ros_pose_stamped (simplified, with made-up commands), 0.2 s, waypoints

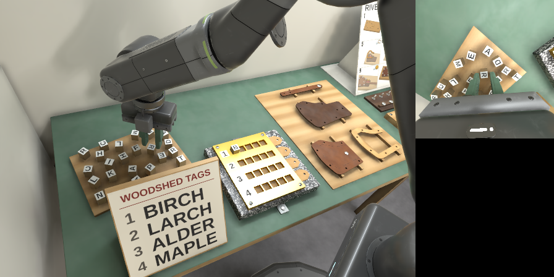R 646 100 50, -1 0 -100, -89 -47 0, 24. Base. Camera 300 381 554, 37 -57 -74, -76 -64 10
pose: {position: {x: 0.6464, y: 0.1003, z: 0.0497}, orientation: {x: 0.856, y: -0.517, z: -0.003, w: 0.000}}
gripper: {position: 0.0238}
base: {forward: 0.0000, left: 0.0000, turn_left: 0.000}

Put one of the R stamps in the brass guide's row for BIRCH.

pose: {position: {x: 0.6474, y: 0.1009, z: 0.0368}, orientation: {x: 0.855, y: -0.519, z: -0.003, w: 0.000}}
